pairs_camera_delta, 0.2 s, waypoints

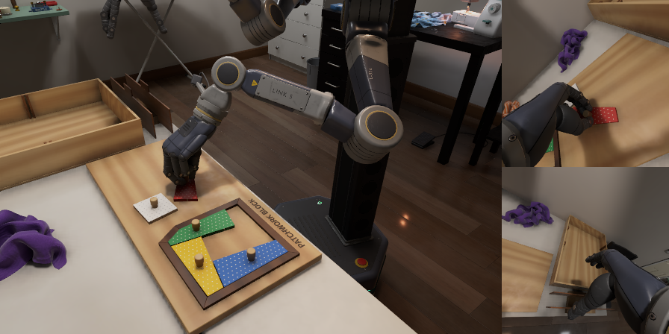R -262 -313 861, 1 83 56, -96 16 -23, 96, tips 15 -12 123, 21 106 124, 4 106 125, -13 107 122, -28 104 102. L -142 19 814, 1 83 56, 84 -31 45, 9, tips 15 -34 125, 24 -58 125, 6 -58 126, -10 -41 65, -21 -39 59. Camera 506, -1 -83 -56

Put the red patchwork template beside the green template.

R: position x=+0 y=+0 z=+0 rotation rx=-0.1 ry=+0.0 rz=+0.0 | L: position x=+0 y=-12 z=-9 rotation rx=-0.2 ry=-0.1 rz=+0.0 grip=-3 thumb thumb_x=+0 thumb_y=-2 thumb_z=-1 index index_x=+0 index_y=+1 index_z=+0 middle middle_x=+0 middle_y=+1 middle_z=+0 ring ring_x=+0 ring_y=+0 ring_z=+0 little little_x=+0 little_y=+0 little_z=+0
